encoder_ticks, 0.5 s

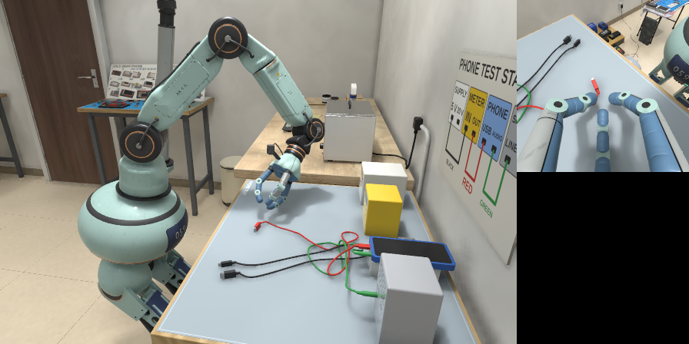R joints -16 28 108 -37 78 -73, 337 -42 54, -37 -68 -63, -49 72 -49, 21, tips 0 -18 146, 16 10 146, -16 10 146. Torso joints 214. Base. Camera 510 -870 489, -21 90 -38, 97 22 -2
1869,2370,3278,1629,2940,1212,21,0,-18,146,16,10,146,-16,10,146,214,0,0,2048

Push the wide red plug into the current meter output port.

1842,2370,3312,1577,2935,744,21,0,-18,146,16,10,146,-16,10,146,214,0,0,2048
